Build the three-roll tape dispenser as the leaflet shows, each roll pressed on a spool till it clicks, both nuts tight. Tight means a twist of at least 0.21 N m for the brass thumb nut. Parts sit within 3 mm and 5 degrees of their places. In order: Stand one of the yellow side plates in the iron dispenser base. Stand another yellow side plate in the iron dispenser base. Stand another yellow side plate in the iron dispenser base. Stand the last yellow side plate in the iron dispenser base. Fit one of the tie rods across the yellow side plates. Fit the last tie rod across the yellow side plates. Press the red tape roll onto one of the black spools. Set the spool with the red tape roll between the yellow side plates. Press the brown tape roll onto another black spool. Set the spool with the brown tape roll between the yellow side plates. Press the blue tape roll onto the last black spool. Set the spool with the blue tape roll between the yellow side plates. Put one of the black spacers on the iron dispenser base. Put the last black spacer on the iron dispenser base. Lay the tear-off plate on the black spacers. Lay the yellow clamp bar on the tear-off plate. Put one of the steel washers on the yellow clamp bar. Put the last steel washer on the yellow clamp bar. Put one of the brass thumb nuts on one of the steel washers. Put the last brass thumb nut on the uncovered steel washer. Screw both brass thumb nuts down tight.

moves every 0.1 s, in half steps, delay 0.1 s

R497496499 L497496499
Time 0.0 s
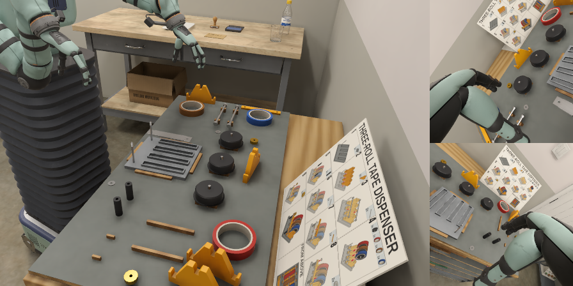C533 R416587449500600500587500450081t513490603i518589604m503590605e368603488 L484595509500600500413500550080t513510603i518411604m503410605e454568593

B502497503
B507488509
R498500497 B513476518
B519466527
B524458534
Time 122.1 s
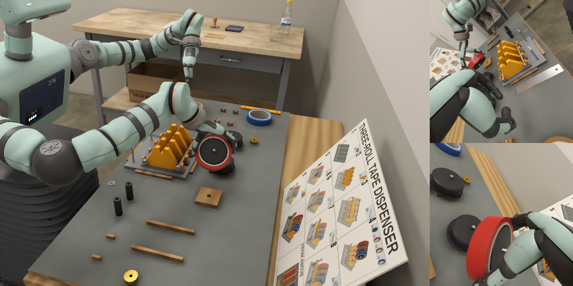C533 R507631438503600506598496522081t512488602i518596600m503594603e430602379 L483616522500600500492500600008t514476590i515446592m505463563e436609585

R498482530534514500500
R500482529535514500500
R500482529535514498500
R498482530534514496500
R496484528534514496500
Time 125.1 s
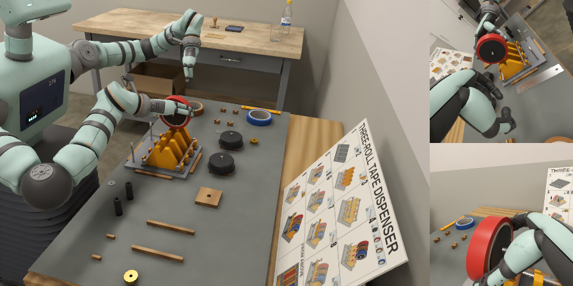C533 R477620470523563574597488479081t512489602i518596600m503594602e425612372 L483616522500600500492500600008t514476590i515446592m505463563e436609585

R499500496502498499500
R498504494504496499500
R496510495
R497516497
R498526499
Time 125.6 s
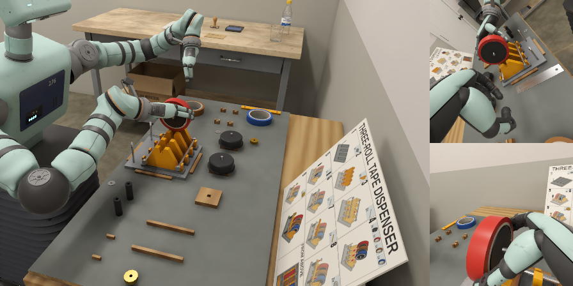C533 R477622469522562575597488481081t512489602i518596600m503594602e424614371 L483616522500600500492500600008t514476590i515446592m505463563e436609585

R498534499
R498542499
R498544499
R496538499
R498528499e492518500
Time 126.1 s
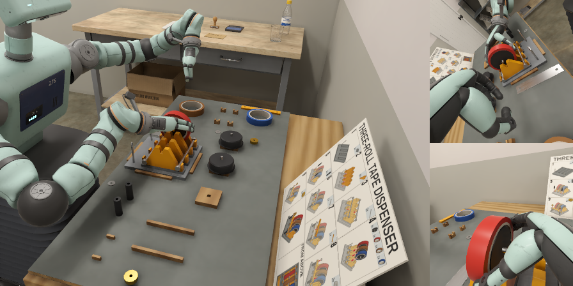C533 R477633469522562575597488481081t512489602i518596600m503594602e422622371 L483616522500600500492500600008t514476590i515446592m505463563e436609585

R498516499e496508499
R498506501e498504501
R498502501e501504502
R498500499e500502500
hold
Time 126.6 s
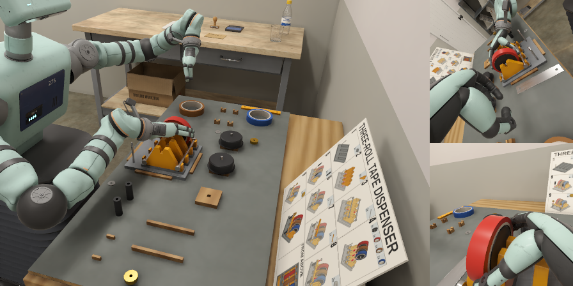C533 R477637470522562575597488481081t513489602i518596600m503594602e420625372 L483616522500600500492500600008t514476590i515446592m505463563e436609585

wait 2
Lt500501501i500497501
Ri499496502 Lt500511509i499486505m499499508
Lt500531512i497464506m498478529
Lt499548502i502455500m498445533
Lt498544493i504461494m499431520
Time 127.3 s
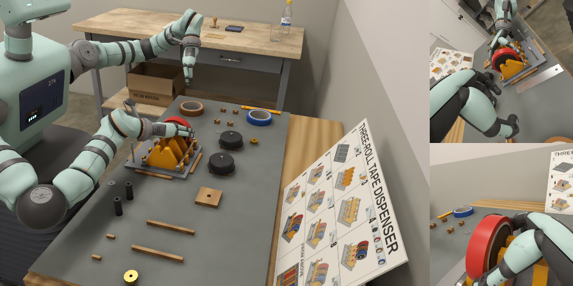C533 R477637470522562575597488481081t514489602i518597600m503594602e420625372 L483616522500600500492500600040t514492601i513424599m504456581e436609585

Lt498530487i505477492m500447503
Lt499513490i503488494m500473494
Lm500488495
Lm500494497
Rt499507502i500497501m500497501 L499504504500496500500t500496503i500504503m500501502
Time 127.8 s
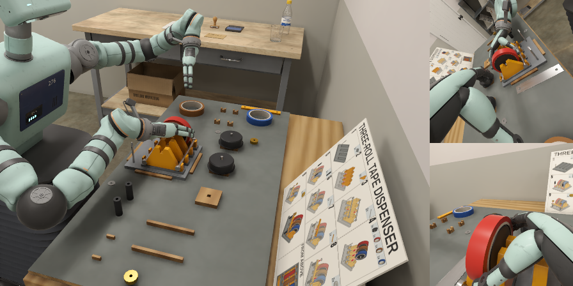C533 R477637470522562575597488481081t514488602i518597599m503594602e420625372 L483616522500600500492500600080t513531590i518391590m503391592e436609585

Rt500499500i500500501m500500501 L500516515500490500500t500498501i500501501m500502501
Rt500499499i500501499m500501499 L499530525500484500500t500499501i500501501
Rt500499499i500502498m500502498 L501544537499478498500t500500501m500501500
Rt499499499i500501498m500503498 L503556545499472498500t500498502i500502501m500501501
Rt500498499i500503498m500503498 L503562551500468500500t500498502i500501501m500500501e454552514
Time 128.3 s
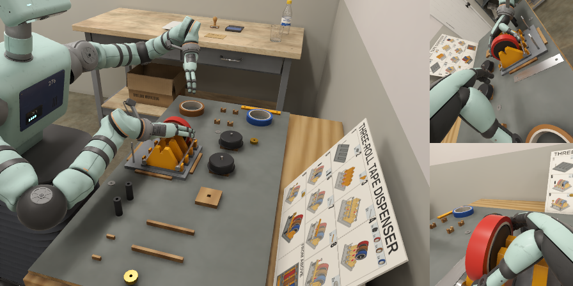C533 R477637470522562575597488481081t514486601i518598598m503596601e420625372 L484625529500600499478501597080t513529592i518392591m503393593e430614588

Rt499491495i500509494m500508494 L503562551502468501500i500502502m500501501e457554509
R498498499t501489494i500507495m500508494 L502560548502470499500m500501501
Rt500491495i500503498 L503550539502474499500i500501500
Rt499494496 L503536530502480499500t500496502i500503501m500503501
R498488499 L499520519502488499500t500500499i500501501m500501500
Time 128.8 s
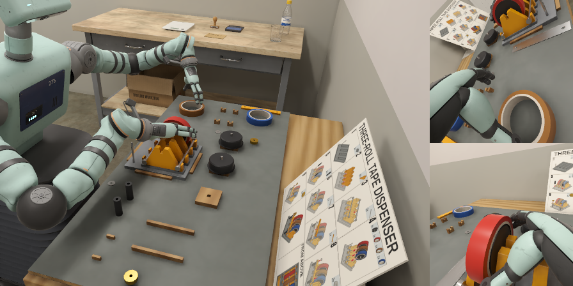C533 R477638470522562575597488481081t514475595i518606593m503605595e420625371 L485641542500600499452501588080t513527594i518394593m503394595e418628591

R498474499 L498506507500494500500t500497501i500503502m500501500
R498456499 Lt500497502i500503502m500501500
R498436499 Li500503502m500501501
R494434487496494501500e510442485
R488450466490486503500e492430461 Lt500504498i500497499m500498500
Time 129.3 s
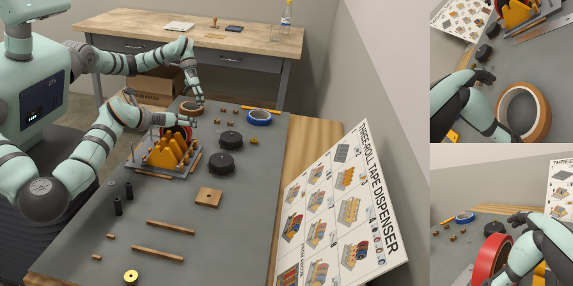C533 R477627469522562575598488482081t513473594i518605594m503606595e423620371 L486643544500600499448501586080t513522596i518398595m503396595e415630592

R482466447484478503500
R477480438478472504500 L497496497
R476486434476470503500
R478488432478470502500
R478490432478470502500
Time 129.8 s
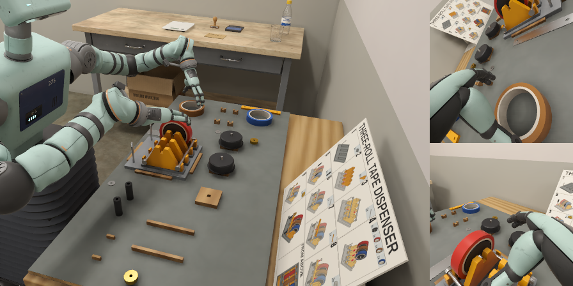C533 R472621454504575566599490506081t513473594i518605594m503606595e416601358 L486643543500600499448501586080t513526594i518395594m503394595e415630592

R476488434477470501500
R476488434477470499500
R476490434476470497500
R476490434476470497500
R476492434475470495500
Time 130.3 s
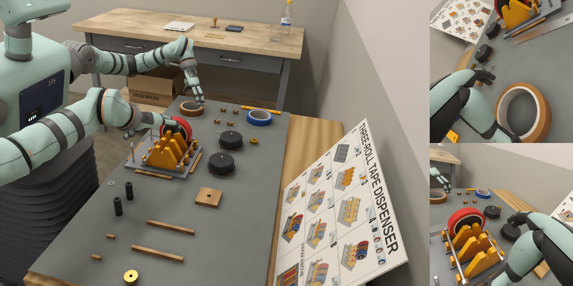C533 R465619435490588547593492535081t513473594i518605594m503606595e404591349 L486643543500600499448501586080t513526594i518395594m503394595e415630592

R474492435477470492500
R474492433477470492500
R474492433479470492500
R474492435478470490500
R474492435480470489500
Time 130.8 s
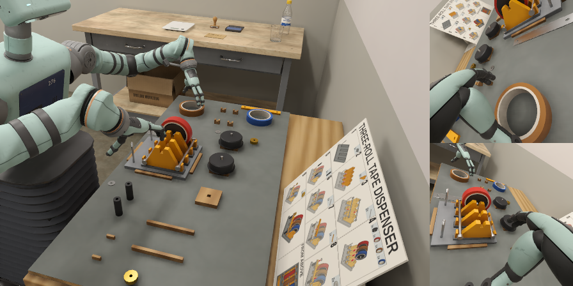C533 R459617417488596524580495560081t513473594i518605594m503606595e393588343 L486643543500600499448501586080t513526594i518395594m503394595e415630592

R474492433480470487500
R474494433481470487500
R473494437481472487500
R477494444484476488500
R481496458487482491500
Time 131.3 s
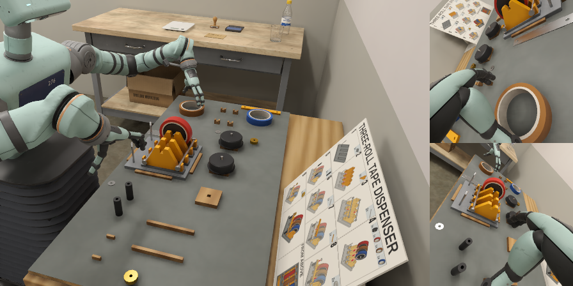C533 R452616399497600505560498580081t513473594i518605594m503606595e381586339 L486643543500600499448501586080t513526594i518395594m503394595e415630592

R488496474493488496500
R495498489496494499500
hold
hold
hold
